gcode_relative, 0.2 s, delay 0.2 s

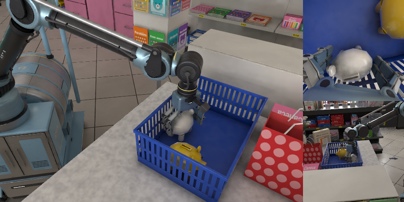R 637 777 792, 0 0 -100, 26 -96 0, 120. Camera 1239 546 1392, -78 14 -61, 17 98 1

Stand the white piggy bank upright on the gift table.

G91 G1 X0.8 Y0.2 Z-0.2 A0.0 B-0.3 C0.0 S99.7
